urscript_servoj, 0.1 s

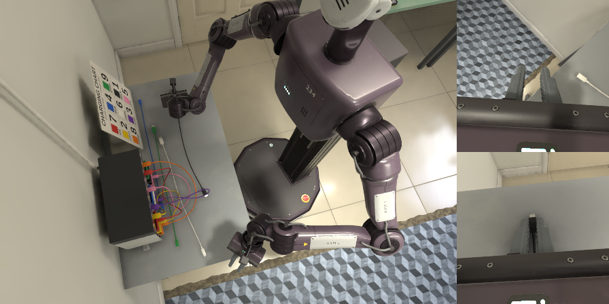R joints 15 43 -59 79 62 -105 85, 370 -457 21, -19 -74 -64, -97 25 0, 10. L joints 0 48 -21 113 -36 -69 101, 490 311 118, 51 28 -81, 48 -88 0, 21. Torso joints 812. Base. Camera 566 312 1255, -21 -30 -93, -88 48 4
servoj([0.2656, 0.7503, -1.0328, 1.3718, 1.0810, -1.8262, 1.4812]) # right
rq_move(231) # right
servoj([0.0043, 0.8354, -0.3604, 1.9684, -0.6296, -1.2102, 1.7669]) # left
rq_move(206) # left
set_torso([0.812])
set_base([0.000, 0.000, 0.0000])

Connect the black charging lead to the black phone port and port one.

servoj([0.2369, 0.8583, -1.0819, 1.5624, 1.1300, -1.9260, 1.5321]) # right
rq_move(254) # right
servoj([0.0268, 0.8049, -0.4640, 2.0020, -0.5654, -1.2882, 1.7695]) # left
rq_move(197) # left
set_base([0.000, 0.000, -0.0005])
